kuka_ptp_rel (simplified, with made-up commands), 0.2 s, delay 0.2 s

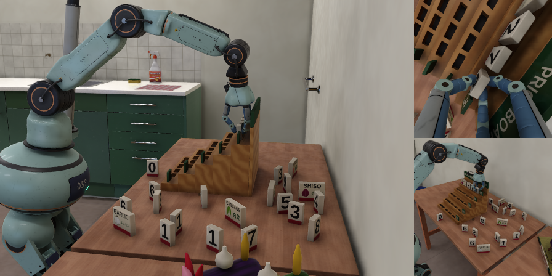R joints -1 36 68 12 65 -7, 611 62 1025, 6 19 -98, 100 5 7, 18, tips 0 -22 147, 12 8 146, -13 7 146. Torso joints 275. Base. Camera 754 -1328 1333, -18 95 -24, 98 18 0

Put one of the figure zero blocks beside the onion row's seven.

GRIP(37.4)
SET_thumb({thumb_x 0.0, thumb_y -9.4, thumb_z 0.2})
SET_index({index_x 10.4, index_y 5.7, index_z 0.3})
SET_middle({middle_x -10.1, middle_y 6.5, middle_z 0.2})
